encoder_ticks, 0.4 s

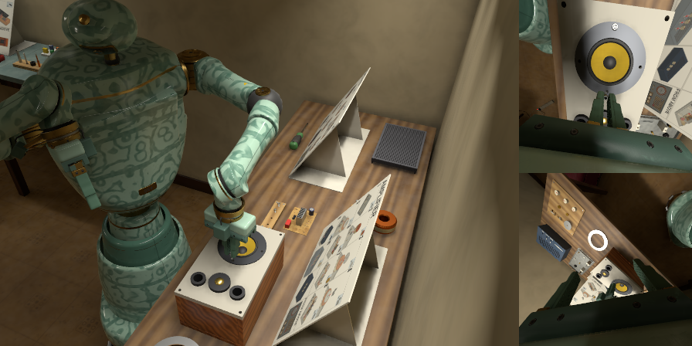R joints 121 59 -72 135 -125 125 134, 400 -226 368, 42 2 -91, -89 19 -40, 96. L joints 103 7 -97 70 -117 101 141, 557 6 168, 1 -1 -100, 94 33 0, 8. Torso joints 272. Base. Camera 1134 -411 963, -59 52 -62, 66 76 0
3420,2724,1228,3587,626,3470,3569,96,3218,2124,945,2840,719,3201,3647,8,272,0,0,2048

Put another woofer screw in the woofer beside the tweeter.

3420,2725,1228,3587,626,3470,3569,96,3217,2115,938,2822,719,3204,3636,0,272,0,0,2048
